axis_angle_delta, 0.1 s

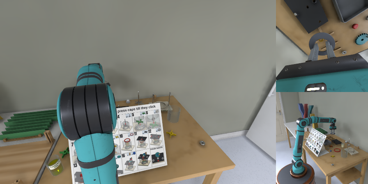R 704 251 926, 0 1 -100, -100 9 0, 25. Base. Camera -37 -81 1393, 88 7 -47, 7 -100 -1

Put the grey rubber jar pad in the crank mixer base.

position: 1.8 -7.0 2.3; rotation: -0.07 0.02 -1.00 4.1; gripper: 2.8
base: 0.0 0.0 0.0
